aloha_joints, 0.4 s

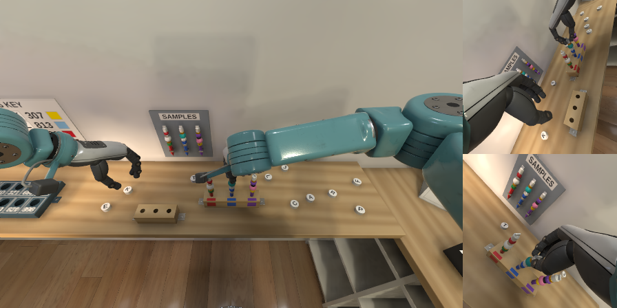R joints 95 18 -100 113 48 -82 95, 451 -1 140, 0 0 -100, 99 12 0, 5, tips 15 37 124, 24 57 125, 6 57 124. L joints 107 80 -104 131 78 -51 20, 410 264 187, 0 0 -100, -82 58 0, 30, tips 15 -24 125, 24 -69 125, 6 -69 125. Torso joints 349. Base. Head 0 45. Camera 135 0 548, 71 0 -71, 0 -100 0
[1.875, 1.393, -1.821, 2.279, 1.365, -0.897, 0.342, 0.32, 0.015, -0.024, 0.125, 0.024, -0.069, 0.125, 0.006, -0.069, 0.125, 1.655, 0.306, -1.744, 1.977, 0.840, -1.439, 1.656, 0.05, 0.015, 0.037, 0.124, 0.024, 0.057, 0.125, 0.006, 0.057, 0.124, 0.349, 0.000, 0.000, 0.000, 0.000, 0.785]

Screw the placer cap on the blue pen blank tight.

[1.873, 1.392, -1.823, 2.280, 1.361, -0.895, 0.344, 0.32, 0.016, -0.024, 0.125, 0.024, -0.069, 0.125, 0.006, -0.069, 0.125, 1.616, 0.113, -1.701, 1.804, 0.942, -1.799, 2.101, 0.00, 0.016, 0.047, 0.121, 0.023, 0.052, 0.123, 0.006, 0.053, 0.123, 0.350, 0.000, 0.000, 0.000, 0.000, 0.785]
